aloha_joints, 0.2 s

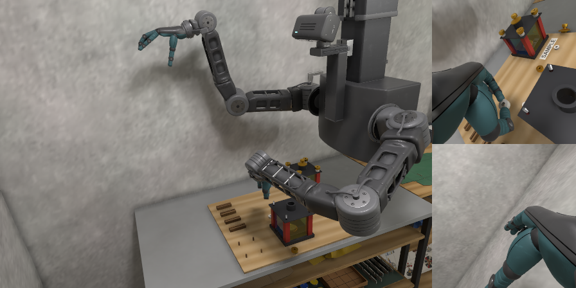R joints 88 13 -9 81 10 -94 8, 666 -286 709, 59 -5 -81, 80 -7 59, 96, tips 15 -12 123, 21 106 124, 4 106 125, -13 107 122. L joints 69 29 -83 107 98 -66 -49, 364 -42 155, 1 -1 -100, 51 86 0, 5, tips 18 -32 106, 18 -60 108, 6 -44 65, -11 -42 58. Torso joints 358. Base. Camera 808 879 830, -25 -88 -39, -94 31 -10
[1.200, 0.500, -1.446, 1.869, 1.709, -1.149, -0.856, 0.05, 0.018, -0.032, 0.106, 0.018, -0.060, 0.108, 0.006, -0.044, 0.065, -0.011, -0.042, 0.058, 1.535, 0.233, -0.164, 1.413, 0.182, -1.643, 0.135, 1.00, 0.015, -0.012, 0.123, 0.021, 0.106, 0.124, 0.004, 0.106, 0.125, -0.013, 0.107, 0.122, 0.358, 0.000, 0.000, 0.000]

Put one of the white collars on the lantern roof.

[1.185, 0.559, -1.443, 1.930, 1.708, -1.149, -0.856, 0.01, 0.018, -0.035, 0.105, 0.019, -0.056, 0.106, 0.006, -0.044, 0.065, -0.011, -0.042, 0.058, 1.536, 0.233, -0.165, 1.412, 0.182, -1.642, 0.135, 1.00, 0.015, -0.012, 0.123, 0.021, 0.106, 0.124, 0.004, 0.106, 0.125, -0.013, 0.107, 0.122, 0.358, 0.000, 0.000, 0.000]
